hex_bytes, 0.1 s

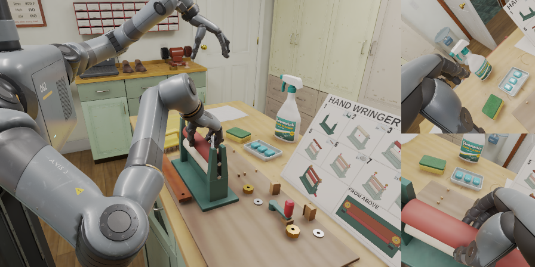R -9 356 712, -22 94 24, 90 10 42, 35, tips 17 21 124, 26 72 125, 6 72 125, -15 71 121. L 29 136 951, 0 100 0, -98 0 -18, 96, tips 17 13 122, 29 -106 123, 6 -107 125, -18 -107 121. Base. Camera 503, -1 42 91, 100 2 0

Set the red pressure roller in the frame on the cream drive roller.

800800800800800800C657E872C84080787B81B80083A808800827807800800800800800800000800800800800800800800800800800800800800800800
